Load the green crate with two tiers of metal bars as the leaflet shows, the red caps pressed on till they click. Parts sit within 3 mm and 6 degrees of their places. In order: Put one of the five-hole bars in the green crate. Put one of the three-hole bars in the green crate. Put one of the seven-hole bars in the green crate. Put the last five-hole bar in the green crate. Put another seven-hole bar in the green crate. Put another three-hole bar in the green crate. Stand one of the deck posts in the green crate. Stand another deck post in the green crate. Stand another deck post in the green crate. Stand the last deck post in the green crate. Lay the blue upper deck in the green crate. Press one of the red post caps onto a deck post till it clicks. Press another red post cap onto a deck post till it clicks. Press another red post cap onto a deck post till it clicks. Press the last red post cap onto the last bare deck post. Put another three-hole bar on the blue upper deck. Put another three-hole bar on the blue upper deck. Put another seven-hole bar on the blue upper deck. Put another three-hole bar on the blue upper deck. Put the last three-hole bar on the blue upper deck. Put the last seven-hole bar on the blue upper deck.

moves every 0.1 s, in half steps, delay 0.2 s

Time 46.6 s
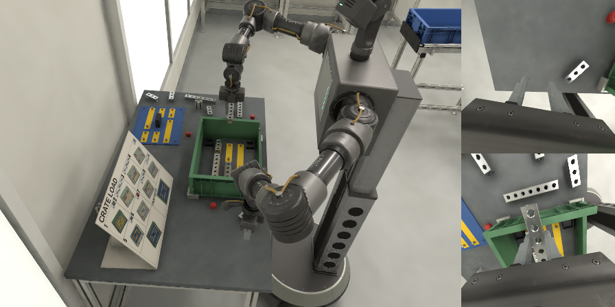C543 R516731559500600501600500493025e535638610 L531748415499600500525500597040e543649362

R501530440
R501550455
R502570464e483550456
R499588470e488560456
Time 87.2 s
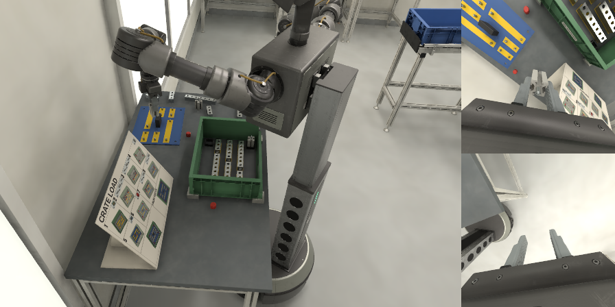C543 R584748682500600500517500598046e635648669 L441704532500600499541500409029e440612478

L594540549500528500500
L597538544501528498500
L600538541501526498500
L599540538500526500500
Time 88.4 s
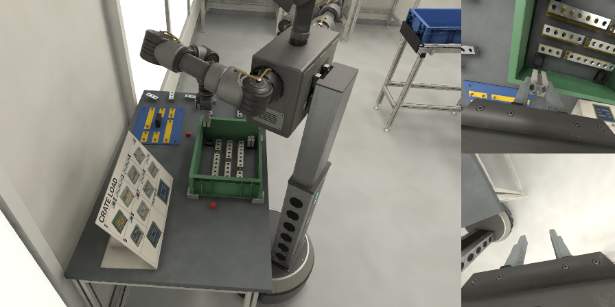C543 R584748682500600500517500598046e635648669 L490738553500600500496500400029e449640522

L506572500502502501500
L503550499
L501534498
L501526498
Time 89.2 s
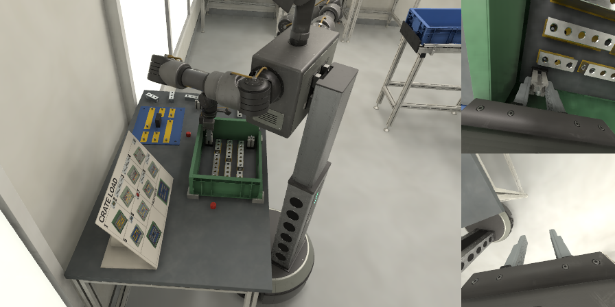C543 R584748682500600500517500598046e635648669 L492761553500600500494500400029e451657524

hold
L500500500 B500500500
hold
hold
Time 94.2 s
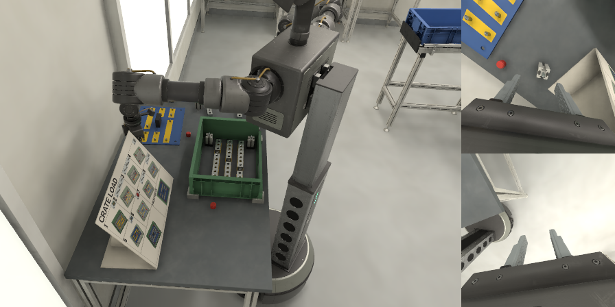C543 R584748682500600500517500598046e635647669 L417746517500600500547500412070e434641470

L500540504
L500554504
L500562504e502552512
L498560506e502556512
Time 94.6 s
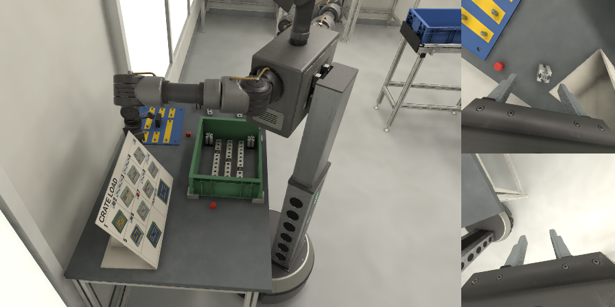C543 R584748682500600500517500598046e635647669 L417753518500600500547500412084e434647472

L498548504e503538514
L499530502e502520512
Le500508504
hold
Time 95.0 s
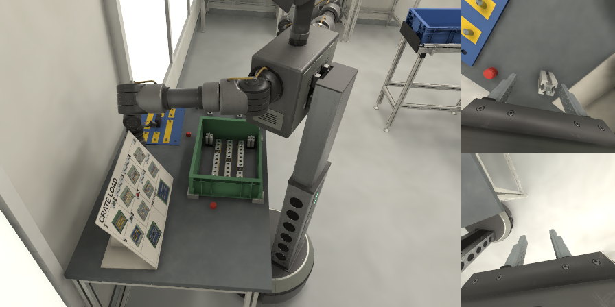C543 R584747682500600500517500598046e635647669 L417763519500600500548500412084e435655475

L500498500
L500500500500500500460
L500500500500500500460
L500500500500500500460
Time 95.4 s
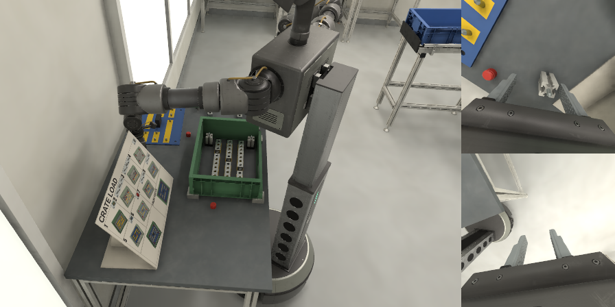C543 R584748682500600500517500598046e635647669 L417764519500600500548500412084e435655474

L500500500500500500460
L500500500500500500460
L500500500500500500460
L500500500500500500467
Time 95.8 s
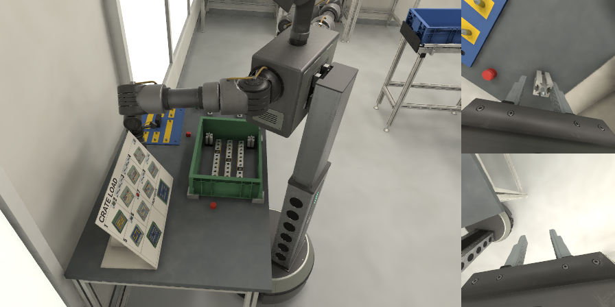C543 R584748682500600500517500598046e635647669 L417764519500600500547500412033e435655475

hold
L500498500
L500492500
L500480500
L501466498
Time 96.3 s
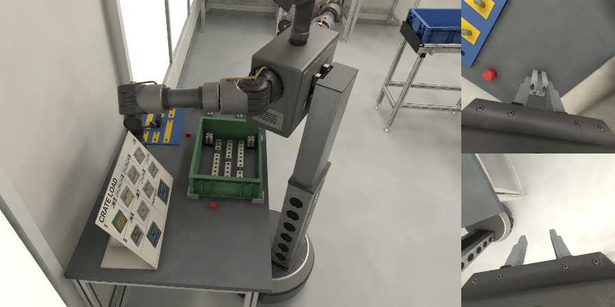C543 R584748682500600500517500598046e635647669 L417763519500600500547500412029e435655474

L501456498
L500460500
L500472500
L500486500
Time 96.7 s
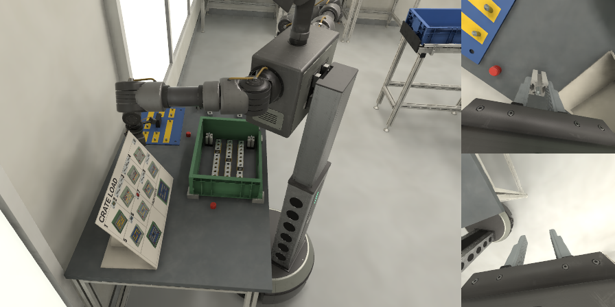C543 R584748682500600500517500598046e635647669 L417755519500600500547500412029e434650472

hold
hold
hold
L507496503500504500500
L519490508500508500500
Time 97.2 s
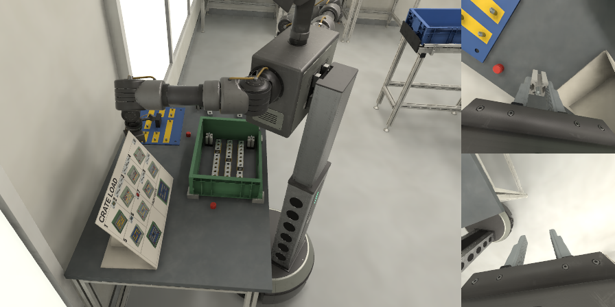C543 R584748682500600500517500598046e635647669 L417754519500600500547500412029e434649472

L534482516500514500500
L550474525500520500500
L568466534500526500500
L582458538500532500500e501466524
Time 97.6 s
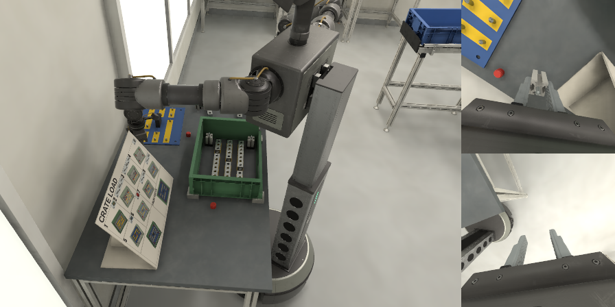C543 R584748682500600500517500598046e635647669 L422751521500600500541500409029e434646472

L589456536500536500500
L593454536500538500500
L596454535499538497500
L595456532499538497500
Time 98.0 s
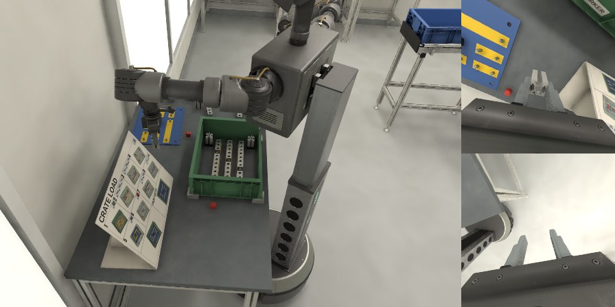C543 R584748682500600500517500598046e635647669 L439743529499600500518500402029e435640478

L596456530498538499500
L600456526500538500500e516462563
L600462524500538500500
L600470519499538497500
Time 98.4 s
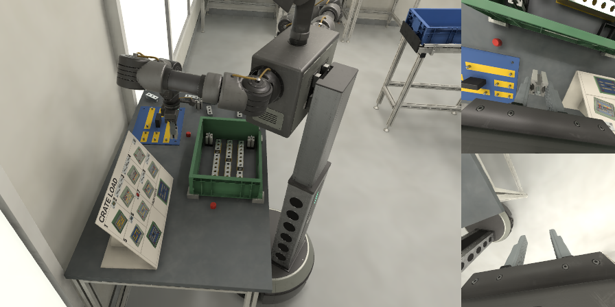C543 R584748682500600500517500598046e635648669 L459733535499600500490500400029e437633489

L599482517499538497500
L598494514501538498500
L595510511500536500500
L593522510500534500500
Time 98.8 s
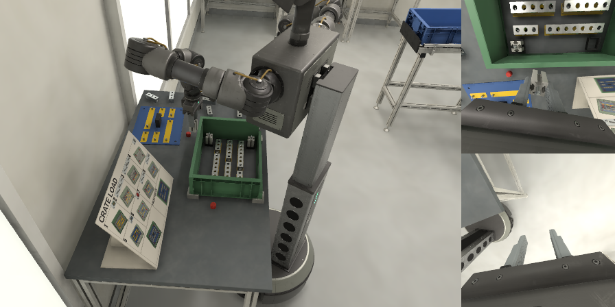C543 R585748682500600500517500598046e635648669 L478728539500600500466500406029e440630501

L590540507498532499500
L587556503500532500500e550558594
L584566502501532498500e553568587
L580566500501530498500
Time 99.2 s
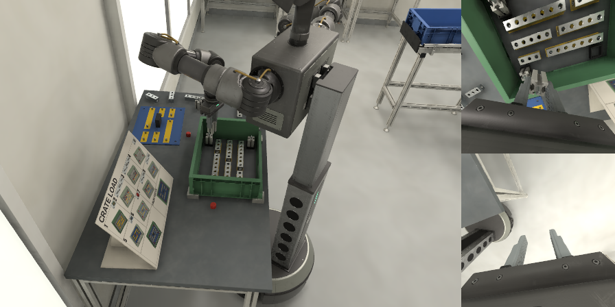C543 R584748682500600500517500598046e635648669 L500734540500600499441499419029e451638525

L568556497500526500500
L555544497500520500500
L538530498500514500500
L524520499500508500500
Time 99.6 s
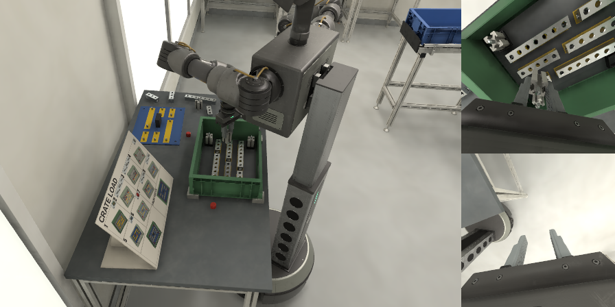C543 R584748682500600500517500598046e635647669 L516747540500600499426499433029e462652538

L510508497500504500500
hold
hold
hold
